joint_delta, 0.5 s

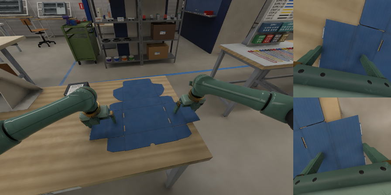R joints 74 55 -76 96 98 -89 -114, 533 -306 867, 17 7 -98, 1 -100 -7, 110. L joints 73 34 -76 97 94 -103 -86, 527 145 868, 17 -4 -99, 2 -100 4, 110. Torso joints 304. Base. Head -11 42. Camera 162 -15 1346, 73 -13 -67, -18 -98 0

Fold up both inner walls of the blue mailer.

R573473481540558441588483 L564449495495573451564483 B500500500 E500500
